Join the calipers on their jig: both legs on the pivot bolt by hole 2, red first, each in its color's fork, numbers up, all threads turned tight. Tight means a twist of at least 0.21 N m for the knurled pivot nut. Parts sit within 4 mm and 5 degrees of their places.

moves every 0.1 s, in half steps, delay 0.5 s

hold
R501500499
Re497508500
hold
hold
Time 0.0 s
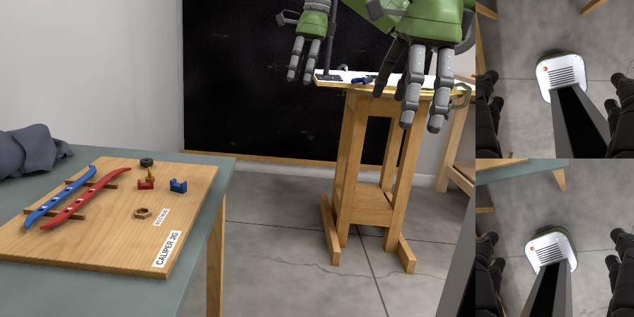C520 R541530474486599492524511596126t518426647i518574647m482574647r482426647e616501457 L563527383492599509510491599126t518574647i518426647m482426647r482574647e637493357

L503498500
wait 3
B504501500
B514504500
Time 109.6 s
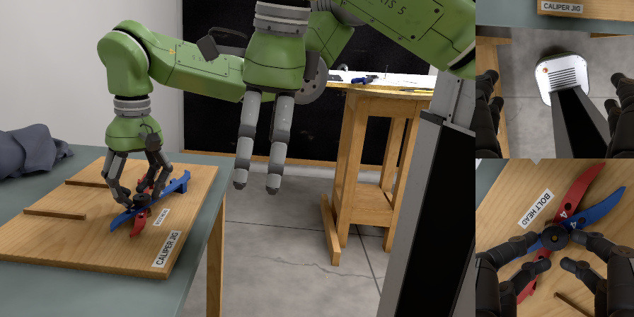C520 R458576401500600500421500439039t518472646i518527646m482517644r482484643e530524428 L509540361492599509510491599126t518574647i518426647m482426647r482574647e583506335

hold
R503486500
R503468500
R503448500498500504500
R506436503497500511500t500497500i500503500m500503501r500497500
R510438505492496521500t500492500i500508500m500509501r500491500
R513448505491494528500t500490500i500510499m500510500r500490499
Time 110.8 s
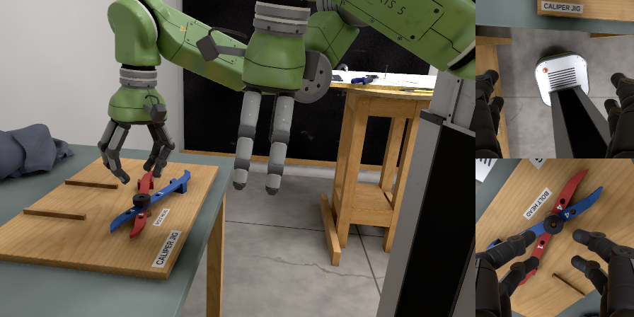C520 R458563401491599497422491438045t518469647i518530647m482530647r482470647e533524429 L509540361492599510510491599126t518574647i518426647m482426647r482574647e583506335

R521460508491496528500
R518464508494498520500
R514472506495498510500
R508484503
hold
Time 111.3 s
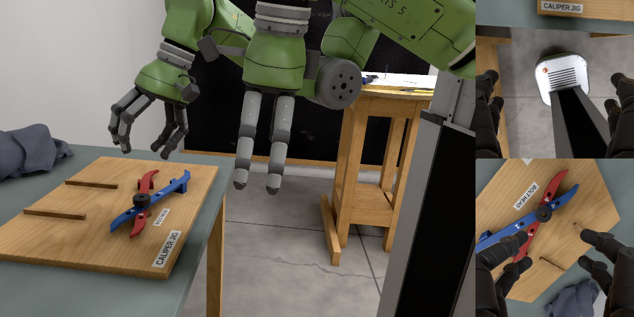C520 R461552402462591486432462437060t518462646i518538647m482538647r482462647e550527435 L509540361492599510510491599126t518574647i518426647m482426647r482574647e583506335

hold
hold
hold
hold
hold
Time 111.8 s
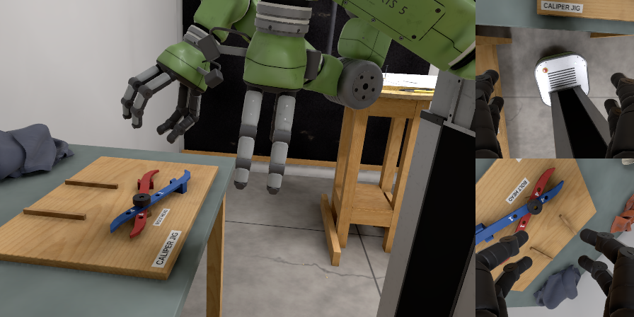C520 R465544404449584480440449438060t518462646i518538647m482538647r482462647e561528439 L509540361492599509510491599126t518574647i518426647m482426647r482574647e583506335

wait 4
R501500499501500501500
hold
R501498501
hold
hold
hold
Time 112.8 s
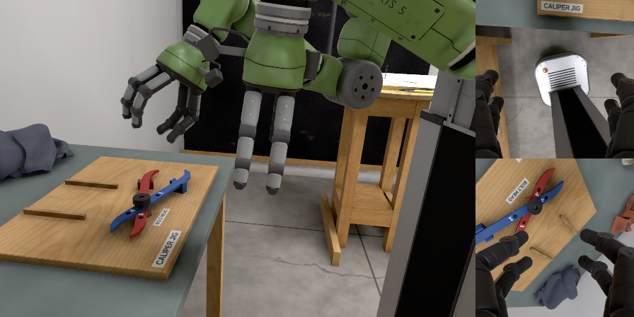C520 R465544404449584481440449438060t518462646i518538647m482538647r482462647e560528439 L509540361492599509510491599126t518574647i518426647m482426647r482574647e583506335

hold
hold
hold
hold
hold
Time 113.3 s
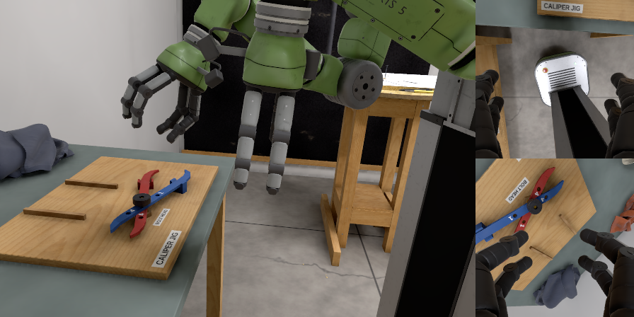C520 R465544404449584481440449438060t518462646i518538647m482538647r482462647e561528439 L509540361492599509510491599126t518574647i518426647m482426647r482574647e583506335

done
